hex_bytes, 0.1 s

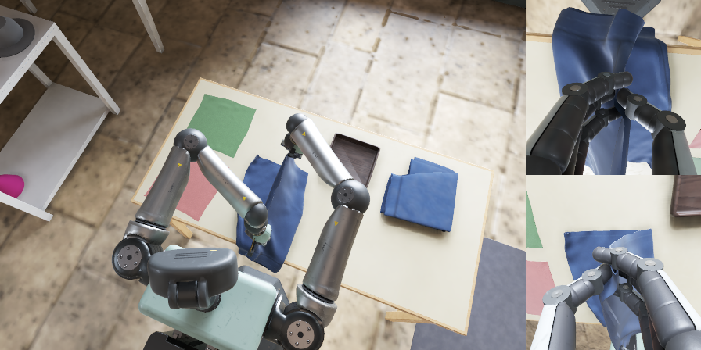R 77 1213 596, -7 99 16, 92 12 -37, 0, tips 0 -9 142, 23 -12 140, 0 6 148, -23 -6 143. L -57 1315 278, 1 100 0, -93 1 37, 0, tips 0 12 143, 23 10 141, 0 -5 148, -23 7 143. Base. Camera 1443, -3 93 38, 100 3 0

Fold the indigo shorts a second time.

800800800800800800FFF800800800800800800800800800800800800800800800800800800FFF8008008008008008008008008008008008008008A4801
